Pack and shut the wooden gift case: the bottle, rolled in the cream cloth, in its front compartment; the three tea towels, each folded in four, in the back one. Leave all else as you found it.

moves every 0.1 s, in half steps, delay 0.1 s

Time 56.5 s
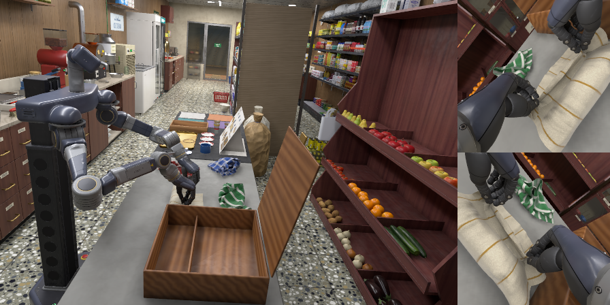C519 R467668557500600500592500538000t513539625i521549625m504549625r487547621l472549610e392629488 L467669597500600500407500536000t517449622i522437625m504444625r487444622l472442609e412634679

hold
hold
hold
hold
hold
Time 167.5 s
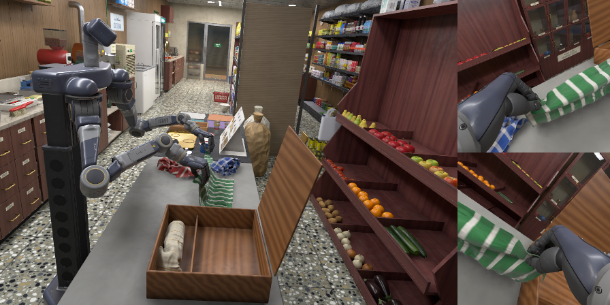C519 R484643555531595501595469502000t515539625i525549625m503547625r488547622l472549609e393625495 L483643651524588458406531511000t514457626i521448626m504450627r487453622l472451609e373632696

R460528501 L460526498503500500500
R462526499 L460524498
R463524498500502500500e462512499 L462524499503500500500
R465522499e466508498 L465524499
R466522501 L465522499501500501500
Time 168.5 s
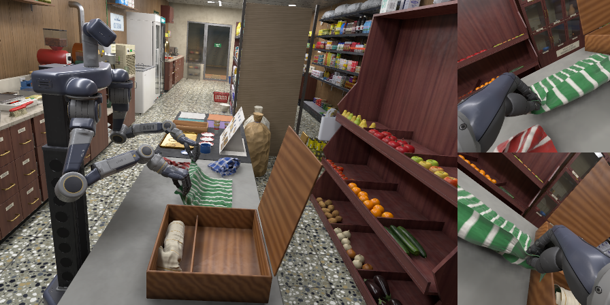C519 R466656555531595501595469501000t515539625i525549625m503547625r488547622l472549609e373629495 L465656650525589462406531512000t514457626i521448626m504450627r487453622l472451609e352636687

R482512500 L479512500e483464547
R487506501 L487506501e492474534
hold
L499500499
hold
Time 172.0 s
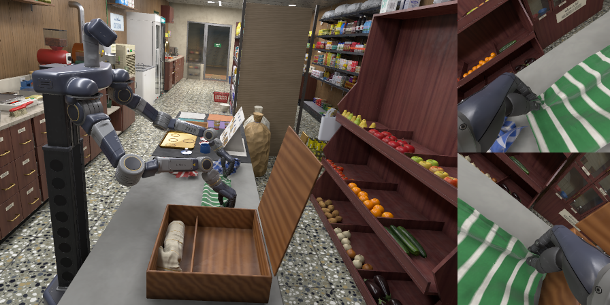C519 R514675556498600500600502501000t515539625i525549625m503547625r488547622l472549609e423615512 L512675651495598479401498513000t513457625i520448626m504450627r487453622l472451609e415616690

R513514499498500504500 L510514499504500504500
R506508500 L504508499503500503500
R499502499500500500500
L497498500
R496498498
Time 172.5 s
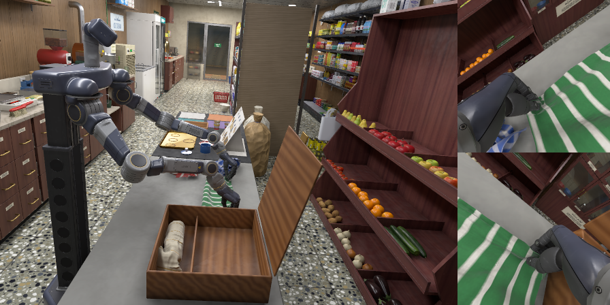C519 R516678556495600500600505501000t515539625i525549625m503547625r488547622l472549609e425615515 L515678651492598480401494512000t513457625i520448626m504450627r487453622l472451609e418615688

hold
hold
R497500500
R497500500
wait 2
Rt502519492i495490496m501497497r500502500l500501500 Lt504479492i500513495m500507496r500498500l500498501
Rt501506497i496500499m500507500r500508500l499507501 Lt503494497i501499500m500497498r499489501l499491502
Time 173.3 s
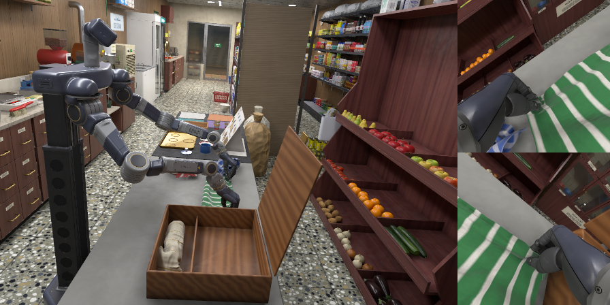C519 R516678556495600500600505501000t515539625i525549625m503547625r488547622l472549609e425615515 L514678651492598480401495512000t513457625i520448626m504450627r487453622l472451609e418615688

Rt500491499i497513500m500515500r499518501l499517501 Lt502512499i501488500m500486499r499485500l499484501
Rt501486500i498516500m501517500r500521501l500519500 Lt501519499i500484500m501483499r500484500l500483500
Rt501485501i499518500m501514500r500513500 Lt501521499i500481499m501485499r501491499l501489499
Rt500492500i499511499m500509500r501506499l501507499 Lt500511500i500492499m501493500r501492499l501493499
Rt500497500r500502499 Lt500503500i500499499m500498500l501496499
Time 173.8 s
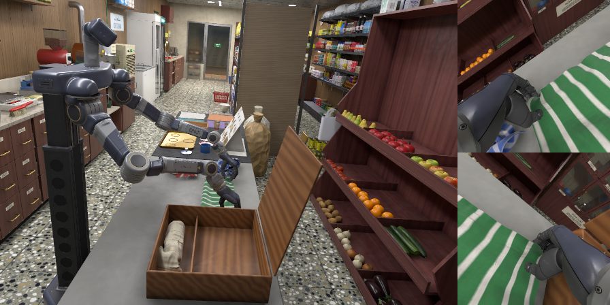C519 R516678556495600500600505501028t515525624i521568626m504568625r487569622l472570610e425615515 L514678651492598480401495512032t515476624i521428626m504431625r487434621l472431609e418615688

Ri500501500
hold
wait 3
R497496500 L497496500
hold
hold
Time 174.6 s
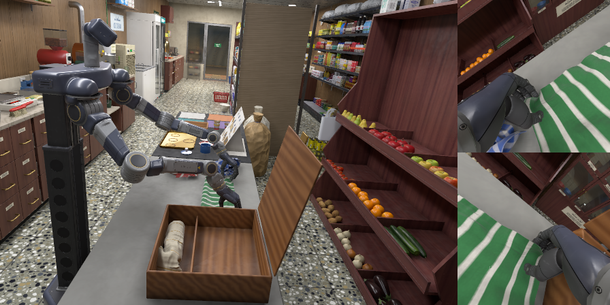C519 R516678556495600500600505501031t515524624i521569626m504570625r487570621l472572609e425615515 L514678651492598480401495512030t515476624i521430625m504430625r488431621l472429609e418615688

L497496500
R499496501
hold
hold
L499498499
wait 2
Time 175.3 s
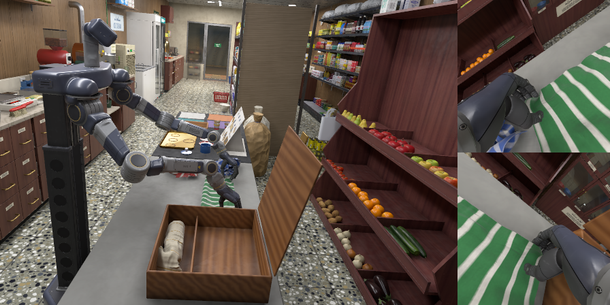C519 R516678556495600500600505501031t515524624i521569626m504570625r487570621l472572609e425614515 L515678651492598480401495512030t515476624i521430625m504430625r488431621l472429609e418614688

hold
R499484499 L499484501
R500468500 L499468501
R499454501 L500456503
R497448503500502500500 L497452503
R494446508500506500500e512478495 L493446504500502497500e499480520
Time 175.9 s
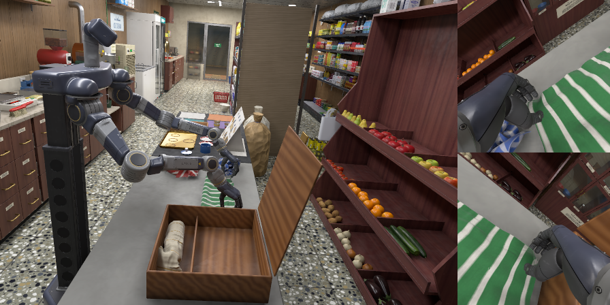C519 R516672556495600500600505501031t515524624i521569626m504570625r487570621l472572609e425613514 L515672651492598480401495512030t515476624i521430625m504430625r488431621l472429609e418613689

R488450513500510500500e510480496 L483444508502502496500e490480531
R479454521499516499500e510488502 L470444511505504493500
R473458527500522497500e509494508 L458448513505506493500
R471458531500524497500 L455448513506508492500
R471458531500524497500 L455450513506508492500
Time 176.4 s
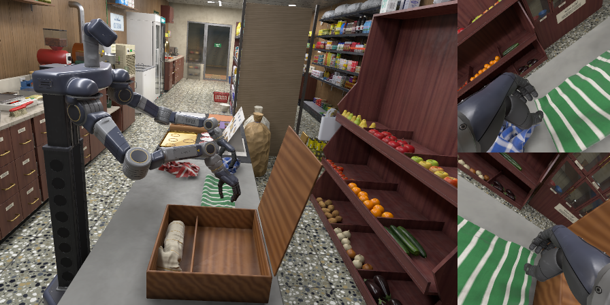C519 R512658562496600500599504487031t515524624i521569626m504570625r487570621l472572609e427609513 L508656654497599483401500516030t515476624i521430625m504430625r488431621l472429609e411609700

R473460530500524497500 L455452513505508493500
R473464527499524499500 L457452512503506492500
R474468525499520499500 L461456511503506492500
R476470521499518499500 L465462509505506493500
R481474517499516499500 L473466508504504496500
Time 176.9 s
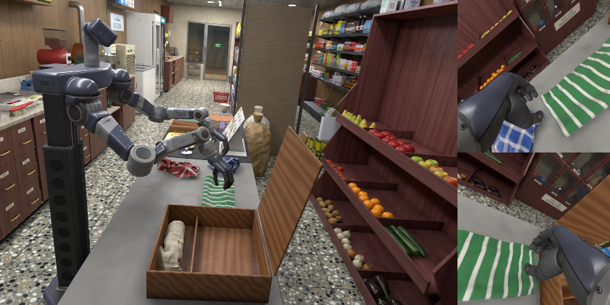C519 R505648569499600500594501466031t515524624i521569626m504570625r487570621l472572609e431608518 L498644658504599488403507522030t515476624i521430625m504430625r488431621l472429609e401609707

R485480513499512499500 L477474507503504497500
R490488506 L486486502
R496496501500502500500
hold
hold
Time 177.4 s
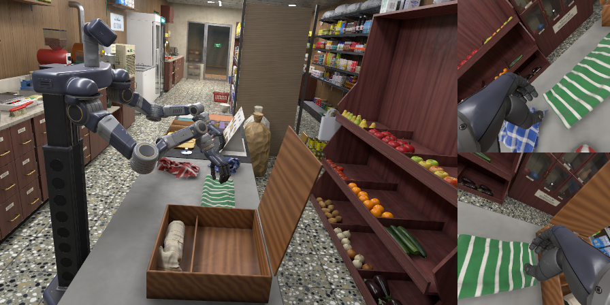C519 R503645572500600500591500459031t515524624i521569626m504570625r487570621l472572609e432607520 L494640660506599489403508524030t515476624i521430625m504430625r488431621l472429609e399609709

hold
hold
R496500501500494500500t500492500i500508500m500508500r500508500l500509500
R496500504500490500500t500484500i500516500m500516500r500514500l501514500e500494494
R497502505500488500500t500486500r500514500
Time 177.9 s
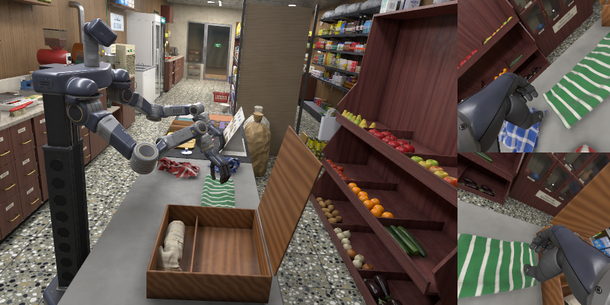C519 R503645573500600499593500462046t515516625i521578626m504578625r487578622l472580610e432607519 L494640660506599489403508524030t515476624i521430625m504430625r488431621l472429609e399608709

R498502507500486500500
R497502508500484500500l499503500
R495502507501484499500
R495502510501482499500
R495502510500480500500
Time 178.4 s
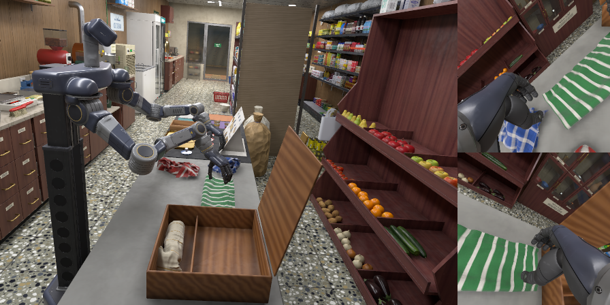C519 R502646575500600500597500476062t515508624i521585626m504585625r487586621l472588609e431607517 L494640660506599489403508524030t515476624i521430625m504430625r488431621l472429609e399608709

R495502510500480500500
R497504511500478500500
R495504512500476500500
R495504512500476500500
R495502512500476500500e499496493
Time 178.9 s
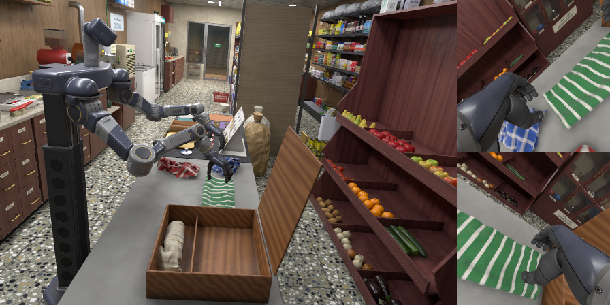C519 R502647579500600499600500498062t515508624i521585626m504585625r487586621l472588609e429608516 L494640659506599489403508524030t515476624i521430625m504430625r488431621l472429609e399608709

R495504515501476501500e500494492
R495504515501474499500 Le503494503
R496504514501472499500
R495504515500472500500
R495504515500472500500
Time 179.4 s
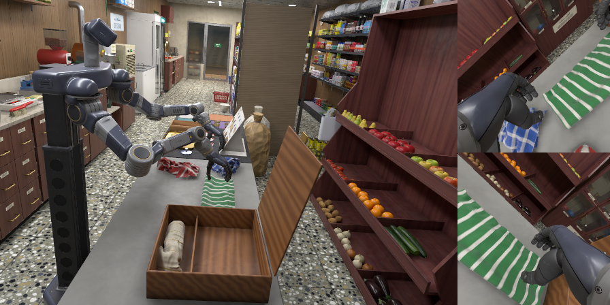C519 R501649583500600499597500523062t515508624i521585626m504585625r487586621l472588609e429607514 L494640660506599490403508524030t515476624i521430625m504430625r488431621l472429609e399608709

R495504515500472500500
R495504515500472500500
R493504517501472499500
R493504517503470500500
R495504515501470501500
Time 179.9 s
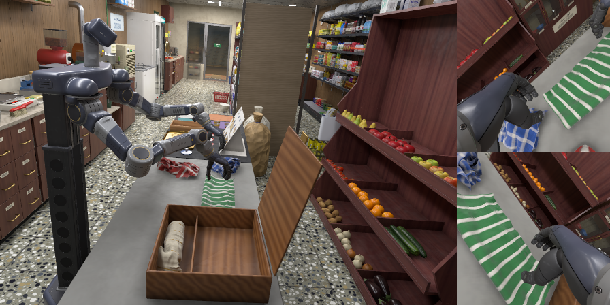C519 R500650588500600500589500546062t515508624i521585626m504585625r487586621l472588609e429608513 L494640660506599489403508524030t515476624i521430625m504430625r488431621l472429609e399608709

R495504515500470500500e507492505
R493506517500470500500e507492505
R493506517500470500500e507496507
R495506515500470500500e506498510
R495508515501470499500
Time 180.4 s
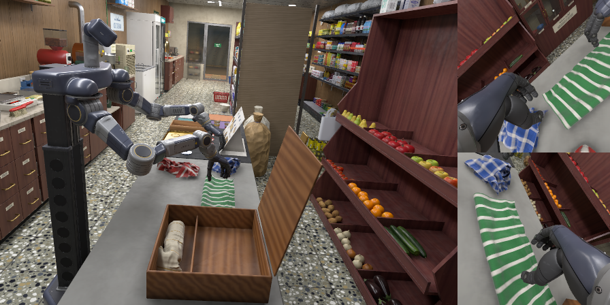C519 R499652593500600499570501571062t515508624i521585626m504585625r487586621l472588609e430606515 L494640660506599489403508524030t515476624i521430625m504430625r488431621l472429609e399608709

R494510514501470499500
R492514512500472500500
R494518511500472500500
R495518510500472500500
R494518508500472500500
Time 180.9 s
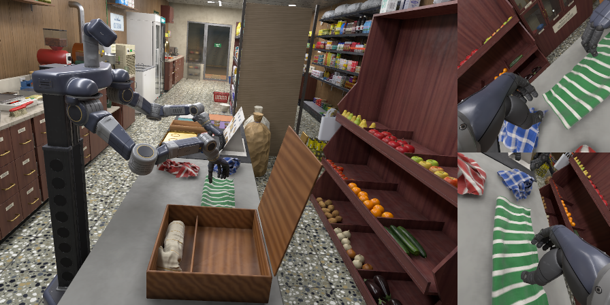C519 R498656596500600500548500588062t515508624i521585626m504585625r487586621l472588609e431608519 L494640660506599489403508524030t515476624i521430625m504430625r488431621l472429609e399608709

R494518508500472500500
R494518508500472500500
R495518507500474500500
R495518507500476500500
R494518505501476499500
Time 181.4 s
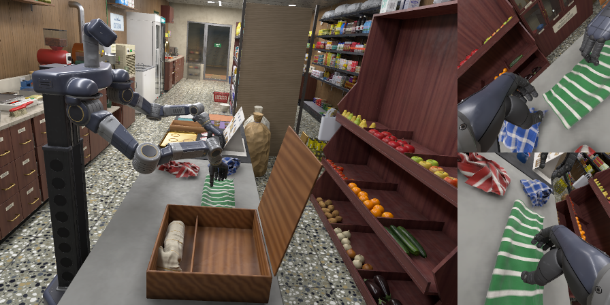C519 R497662599500600500525500597062t515508624i521585626m504585625r487586621l472588609e433609525 L494640660506599489403508524030t515476624i521430625m504430625r488431621l472429609e399608709

R493518507501478499500
R494518505500480500500
R496520504500482500500
R496522504500484500500e510492526
R496526504500488500500
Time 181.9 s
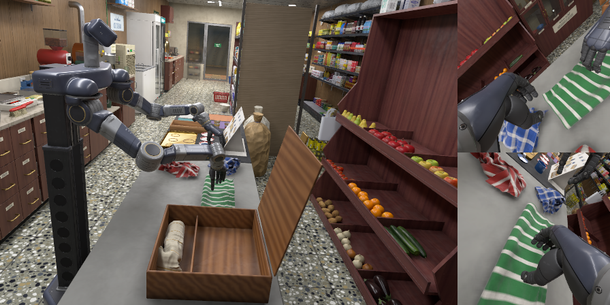C519 R496668601500600500506500600062t515508624i521585626m504585625r487586621l472588609e435609532 L494640660506599489403508524030t515476624i521430625m504430625r488431621l472429609e399608709

R499526501499490499500
R496528501500492500500
R496528498500494500500
R496528498
R497524500500498500500
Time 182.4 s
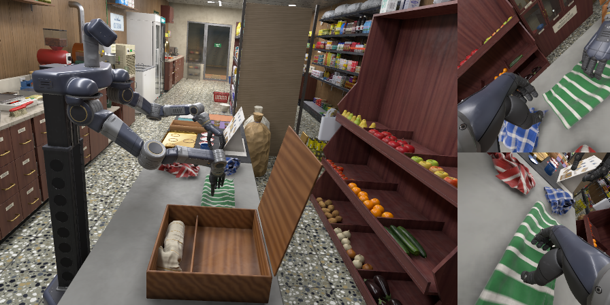C519 R496676601500600500500500600062t515508624i521585626m504585625r487586621l472588609e435610537 L494640660506599489403508524030t515476624i521430625m504430625r488431621l472429609e399608709

R497512500
hold
hold
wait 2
R497496497
hold
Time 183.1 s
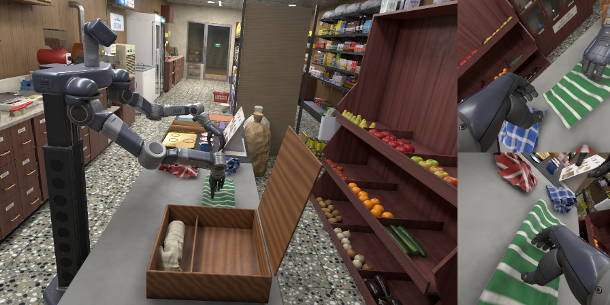C519 R496677601500600500499500600062t515508624i521585626m504585625r487586621l472588609e435610538 L494640660506599489403508524030t515476624i521430625m504430625r488431621l472429609e399608709

hold
hold
R499502499
R499506499
R496508498
R496510498
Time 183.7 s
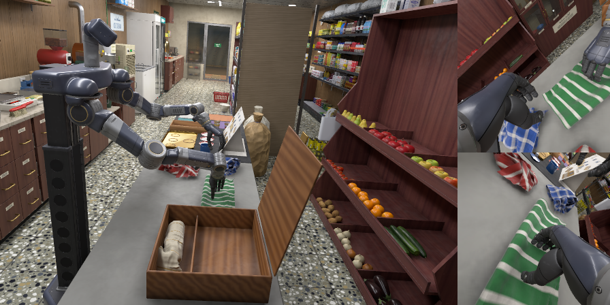C519 R496679601500600500499500600062t515508624i521585626m504585625r487586621l472588609e435610539 L494640660506599489403508524030t515476624i521430625m504430625r488431621l472429609e399608709

R496512498
R496512498
R497512497
R499508499
hold
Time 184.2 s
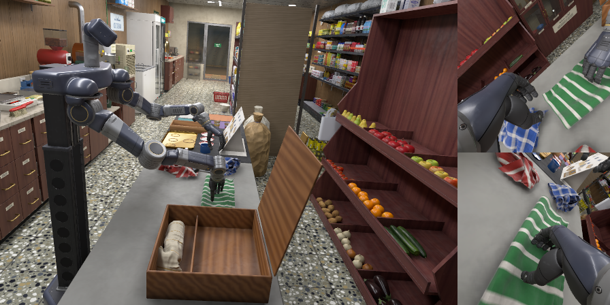C519 R496682601500600500499500600062t515508624i521585626m504585625r487586621l472588609e434611541 L494640660506599489403508524030t515476624i521430625m504430625r488431621l472429609e399608709

hold
Rt500505500i500496500m500496500r500496500l500496500 L499498499
Rt500506500m500495500r500495500
Ri500496500r500495500l500496500
Rt500505500i500495500m500495500r500495500l500496500
Ri500495500m500495500r500495500
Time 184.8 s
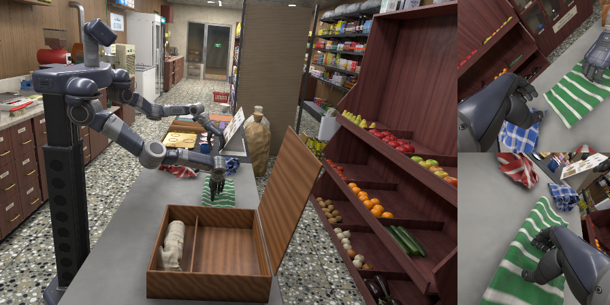C519 R496682602500600500499500600054t515512624i521582626m504581625r487581621l472583610e435611541 L494640660506599489403508524030t515476624i521430625m504430625r488431621l472429609e399608709

Rt500504500i500495500m500495500r500495500l500497500
Rt500504500i500495500m500495500r500495500l500496500
Rt500504500i500494500m500495500r500495500
Rt500504500i500494500m500495500r500495500l500496500
Rt500505500i500494500m500495500r500495500l500496500
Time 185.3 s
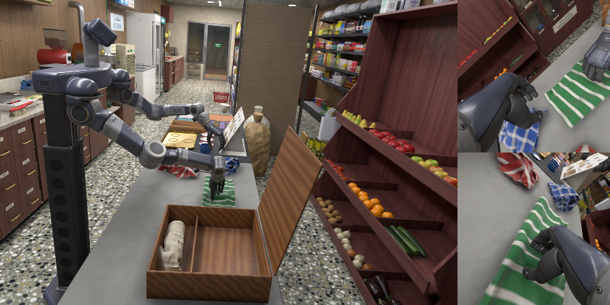C519 R496682602500600500499500600043t515516624i521575626m504574625r487573621l472577610e435611541 L494640660506599489403508524030t515476624i521430625m504430625r488431621l472429609e399608709

Rt500505500i500494500m500496500r500495500l500496500
Rt500505500i500493500m500495501r500495500l500496500
Rt500505500i500493500r500495500l500495500
Rt500506500i500493500m500495500r500495500l500495500
Rt500506500i500492500m500494500r500495500l500495500
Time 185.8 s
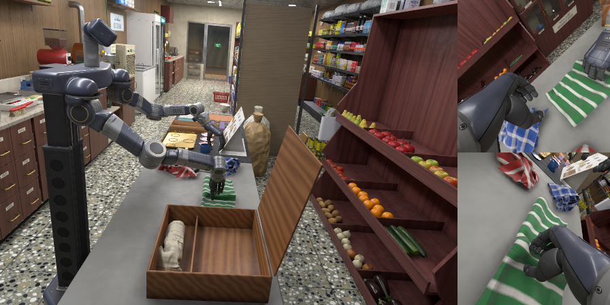C519 R496682602500600500499500600030t515522625i521567626m504567626r487565622l472571610e435611541 L494640660506599489403508524030t515476624i521430625m504430625r488431621l472429609e399608709

Rt500506499i500492499m500494499r500495500l500494500
Rt500506500i500492499m500494500r500495500l500494500
Rt500506500i500492499m500495500r500495500l500494500
R495502497t500505500m500495500r500495500l500494500
Rt500507500i500494500m500494500r500495500l500494500
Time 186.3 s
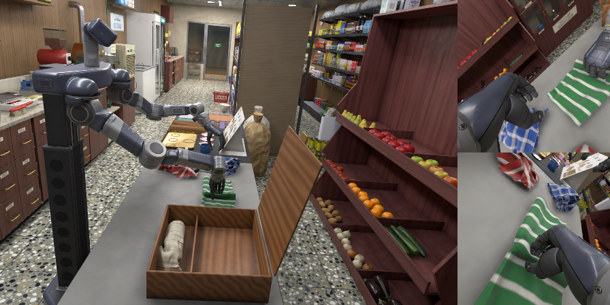C519 R496682601500600500499500600012t515530625i521556626m504557626r487557622l472560610e434611541 L494640660506599489403508524030t515476624i521430625m504430625r488431621l472429609e399608709

Rt501508500i500494500m500494500r500495500l500494500
Rt501503499i500492498m500494499r500494500l500494500
Ri499493498m500493499r500494500l500494499
Rt501511497i499496498m500498499l501495499
Rt502522494i499492497m501497498
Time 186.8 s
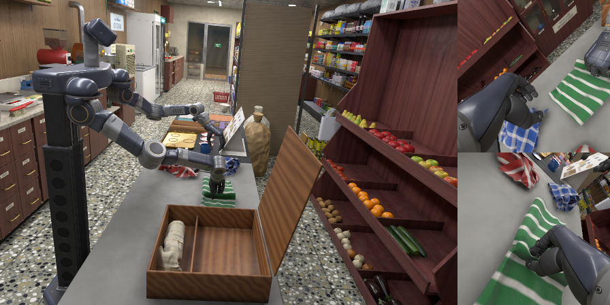C519 R496682601500600500499500600002t515532625i521548625m504549625r487548622l472551609e434611541 L494640660506599489403508524030t515476624i521430625m504430625r488431621l472429609e399608709

Rt504531488i498486494m501495496
Rt504532487i498484493
Ri497484492m500492496
Rt504531486
Ri498483492m501492496
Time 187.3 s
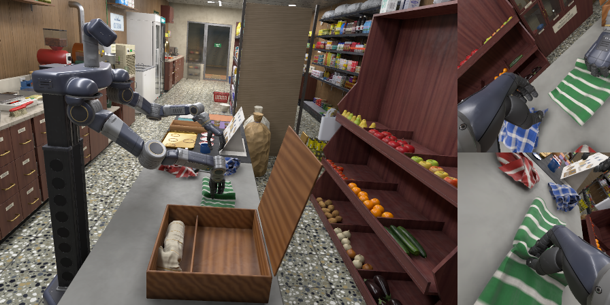C519 R496682601500600500499500600000t514537625i521550626m503551625r487547622l473549609e434611541 L494640660506599489403508524030t515476624i521430625m504430625r488431621l472429609e399608709

hold
hold
R496502498
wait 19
R496494498
R496484498
R496474498
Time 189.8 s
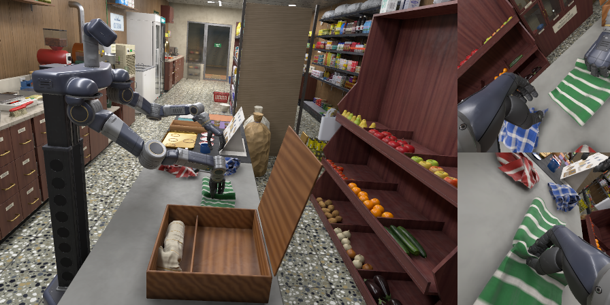C519 R496681601500600500499500600000t515537625i523550626m504551625r487547622l473549609e435611540 L494640660506599489403508524030t515476624i521430625m504430625r488431621l472429609e399608709

R497466497
R497462497
R497460497
R497458497e505484485
R496460498e506482486
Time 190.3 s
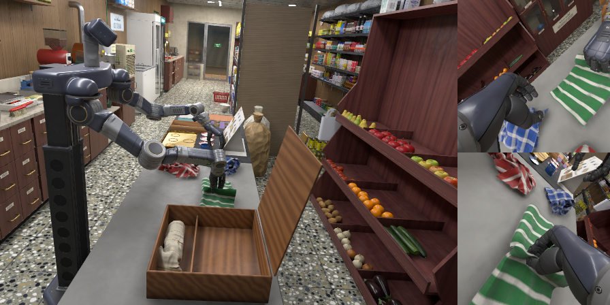C519 R496673601500600500499500600000t515537625i523550626m504551625r487547622l473549609e435609536 L494640660506599489403508524030t515476624i521430625m504430625r488431621l472429609e399608709

R497462500
R497466500
R499470499
R497478497
R497486497
